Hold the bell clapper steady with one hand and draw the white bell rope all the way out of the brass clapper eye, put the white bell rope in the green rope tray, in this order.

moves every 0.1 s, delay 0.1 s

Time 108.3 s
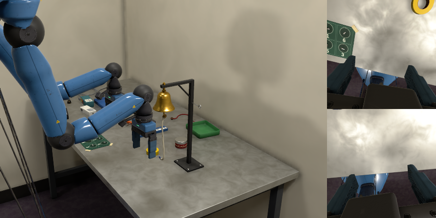C522 R481679584500600500560500420094e413643547 L445679659500600500560500420094e370636636

hold
B501503496
B505509486
B511518473
B516527461
B521535450
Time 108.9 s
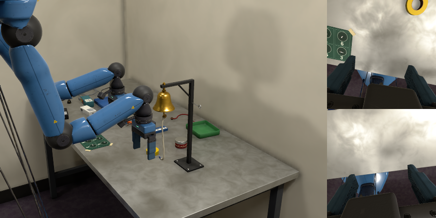C522 R480679581500600501555501417094e412643549 L449678659500600500555500417094e372636639

R500500504 B525541441
B528545434
B530548428
B531548427
B530548428
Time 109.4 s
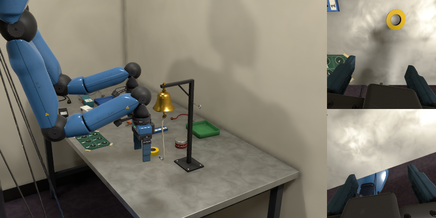C522 R479678578500600500533500406094e405643561 L468679661500600500533500406094e387636659

B529546431
B527542437
B523537444
B518530455
B513522467
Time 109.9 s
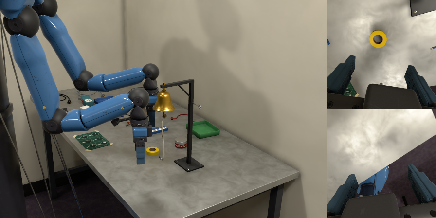C522 R477679574500600500509500400094e400643576 L486679657500600500509500400094e408636675

B508514479
hold
hold
hold
hold
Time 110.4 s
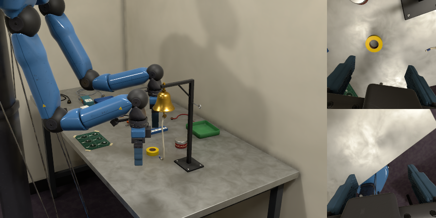C522 R476679572500600500504500400094e400643580 L490679655500600500504500400094e415636678

hold
hold
hold
hold
hold
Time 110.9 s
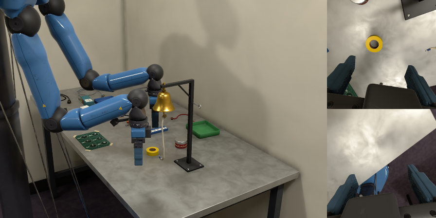C522 R476679572500600500504500400094e400643580 L490679655500600500504500400094e415636678

R502497504503498493493 L500497495494498497493
R505494510506495487486 L501495491488495494486
R505493512506494485500 L500494491485494494500
R506492512506494485488 L500493492485494494480
R506492512507494485500 L500493491485494493500
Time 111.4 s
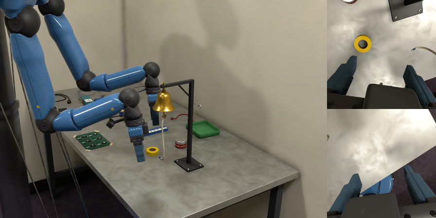C522 R478676576518598509512506401074e394645580 L490677651508598482511482402081e411638680

R506493511507495485493 L501494490485494493492
R505492511507495485500 L501494490486495494500
R505492512507494485494 L501493491486495494494
R505492512507494485500 L501492491485494493500
R505491512507494485493 L501492491485494493493
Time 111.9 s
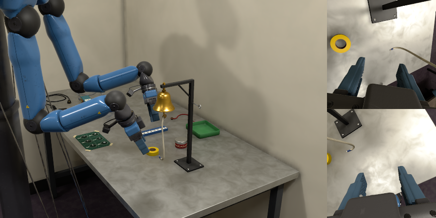C522 R481672583543587524526514404061e382646582 L490673646523588458517454413061e402642685

R505491512506495485500 L501492492485494494500
R505491511506495484495 L501492491485494494495
R505491511507494484500 L501492491486495493500
R504490512507494485496 L501492492486495493496
R504490511507495485500 L501491492485494493500
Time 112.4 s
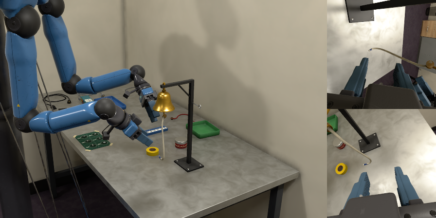C522 R484667589563567540541516410045e372645584 L491669641539569439518430431045e392644687

R504490511507495485497 L501491493485494494497
R503491512507494485500 L501491493486494494500
R503490512507494485497 L501492493486494493497
R503490511506494485500 L501491492485495493500
R503490511506494485496 L501491493485495493496
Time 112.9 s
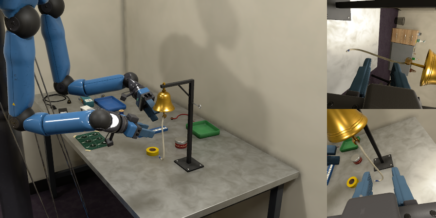C522 R486661596573541555555513417039e367645586 L492664637554545428515411456039e382645689

R502490511507495485500 L500491494485494493500
R502489511507495485497 L500491494485494494497
R502489511507494485500 L500490494486494494500
R502489511507494485497 L500491494486494493497
R502490511507494485500 L500490494485494493500
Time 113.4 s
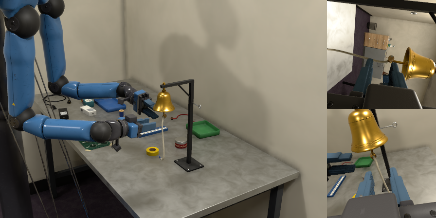C522 R488655602574511566566506425029e367645586 L492658633566516426506402484029e375646690

R501491510506495486500 L500491495486495494500
R501494505504497491500 L500495498492497496500
hold
R499499500
R499499501 L500500500
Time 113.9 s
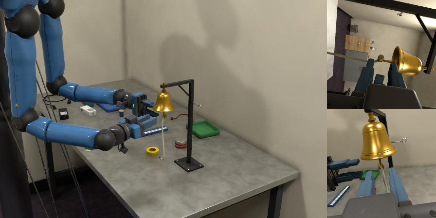C522 R488652605571494571571500429029e370645585 L492656632571500429500400500029e373646690

R501499502 L502500499
R508498509 L509499492
R515496516 L516499485
R518496520499500501500 L520500483499500501500
R518496519 L519500484
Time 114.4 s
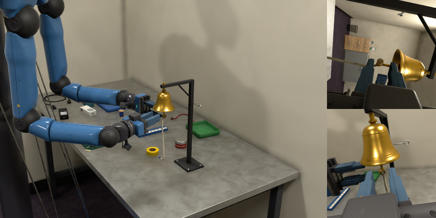C522 R492651610570495571571500429029e372645584 L497655627571500429500400500029e377646689

R514497515 L513499488
R510498511 L508499491
R507498509 L507499492
R507498508 L506500492
L504500495
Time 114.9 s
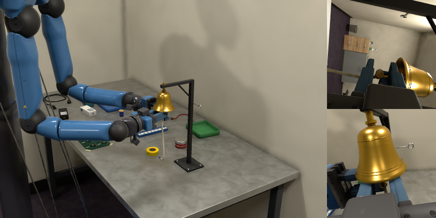C522 R499650617571495571571500429029e378646582 L504655621571500429500400501029e386645687

R501500501
R500500500
R500500500500500500471
hold
hold
R500499500
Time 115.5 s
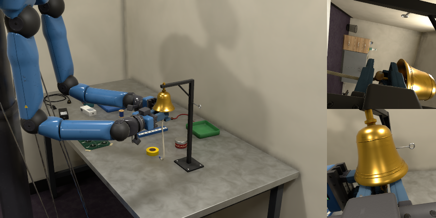C522 R500650618571496571571500429023e379646582 L504655621571500429500400501029e387645686

hold
hold
hold
L498500499
L498500498500500500471
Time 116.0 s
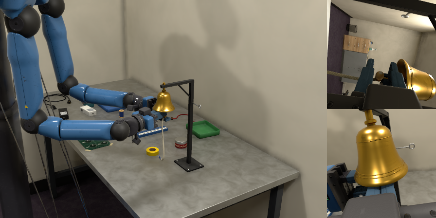C522 R500650618571496571571500429006e379646582 L504655621571500429500400501029e387645686

hold
hold
hold
hold
hold
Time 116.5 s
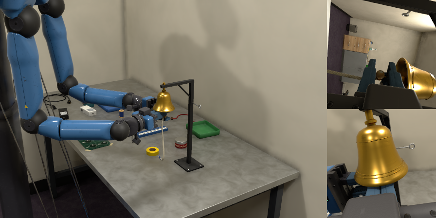C522 R500650618571496571571500429006e379646582 L504656620571500429500400500016e387645686

L499499500
hold
hold
hold
hold
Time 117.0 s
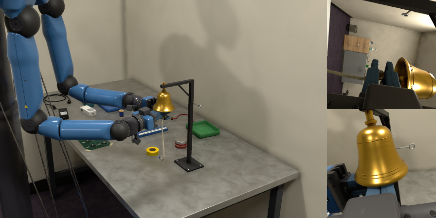C522 R500650618571496571571500429006e379646582 L504655620571500429500400500014e387645686

L503500505
L507500510
L510500516
L512499522
L513497526501499501500
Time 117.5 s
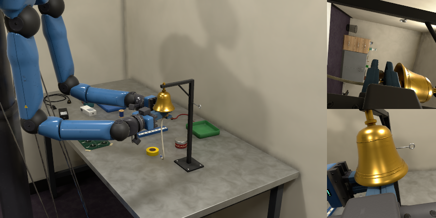C522 R500650618571496571571500429006e379646582 L507656624571500429500400501014e388645686

L512495528502498502500
L510492529503496504500
L508489531504493505500
L507488532504492506500
L507486532504493506500
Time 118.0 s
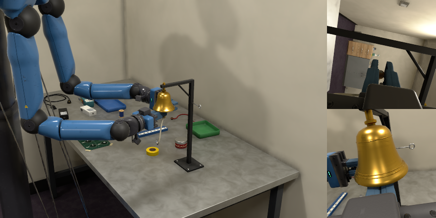C522 R500650618571496571571500429006e379646582 L513652640575507434506400496014e389645688

L507486532505493507500
R500500500 L508486533505493507500
L508486533504493506500
L507487533504493506500
L506487533505492507500
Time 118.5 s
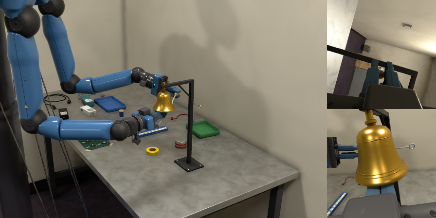C522 R500650618571496571571500429006e379646582 L517645658581522446519402490014e390644690

L506486532505492507500
L507486532505493506500
L506487531504494506500
L504492519502496504500
hold
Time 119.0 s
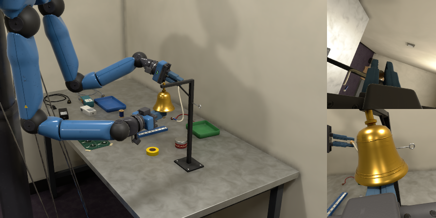C522 R500650618571496571571500429006e379646582 L520637677584536459533407485014e396643692

hold
hold
hold
hold
hold
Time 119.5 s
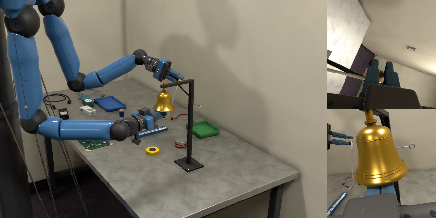C522 R500650618571496571571500429006e379646582 L521637678584537461534407485014e397643692

hold
hold
hold
hold
hold
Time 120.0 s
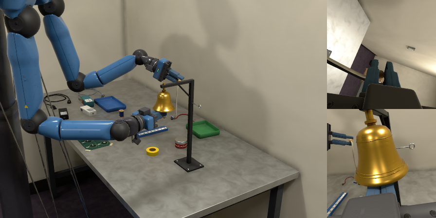C522 R500650618571496571571500429006e379646582 L521637678584537461534407485014e397643692

hold
hold
hold
hold
hold
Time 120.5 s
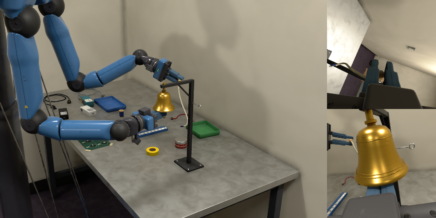C522 R500650618571496571571500429006e379646582 L521637678584537461534407485014e397643692

R500500500500500500521 L504498504504501501500
L509496508507501501500
L512494511508502502500
L515493514510502503500
L519490518514503503500
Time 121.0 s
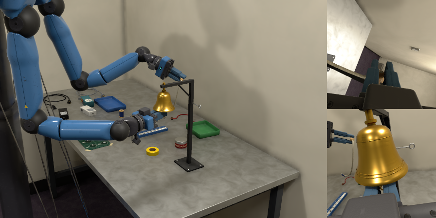C522 R500650618571496571571500429018e379646582 L524635681582542462535410476014e402642693

R498499499 L523489521516504503500
R491500492 L525488523517504504500
R484501484500500500503 L525488523517503504500
R481500481 L524487523518503504500
R482497482500500499510 L523486523518504504500
